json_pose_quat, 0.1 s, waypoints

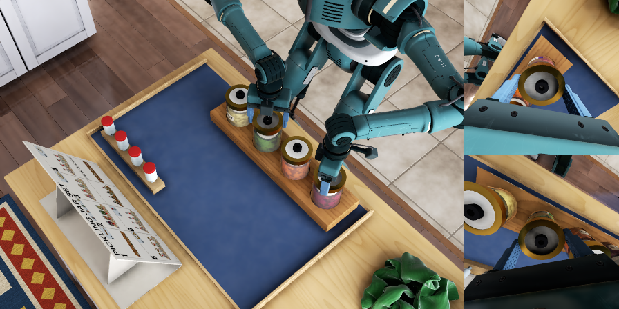R 429 135 150, 0 0 -100, -62 78 0, 84. L 431 375 150, 0 0 -100, 90 44 0, 83. Base. Camera 1124 849 1497, -34 -43 -84, -76 65 -2
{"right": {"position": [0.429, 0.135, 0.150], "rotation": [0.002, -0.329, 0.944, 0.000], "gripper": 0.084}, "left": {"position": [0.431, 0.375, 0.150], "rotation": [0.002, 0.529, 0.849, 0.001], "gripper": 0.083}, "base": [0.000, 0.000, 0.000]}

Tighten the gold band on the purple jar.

{"right": {"position": [0.429, 0.134, 0.148], "rotation": [0.002, -0.207, 0.978, 0.000], "gripper": 0.072}, "left": {"position": [0.431, 0.375, 0.148], "rotation": [0.002, 0.631, 0.776, 0.000], "gripper": 0.073}}
